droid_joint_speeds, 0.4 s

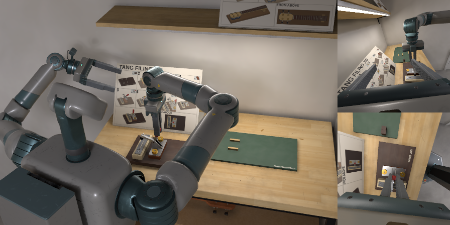R joints 97 3 -89 86 -84 91 156, 578 103 126, 0 1 -100, -96 -28 0, 14. L joints 43 63 -12 105 118 -68 141, 609 326 304, 42 -84 -34, -90 -42 -8, 128. Torso joints 690. Base. Camera -518 -696 1114, 69 47 -55, 53 -85 -6

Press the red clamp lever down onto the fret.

[0.07, -0.22, -0.09, -0.15, -0.01, 0.15, 0.04, 0.91, 0.01, 0.00, -0.01, 0.00, -0.01, 0.00, 0.01, 0.00, 0.000, 0.000, 0.000, 0.000]
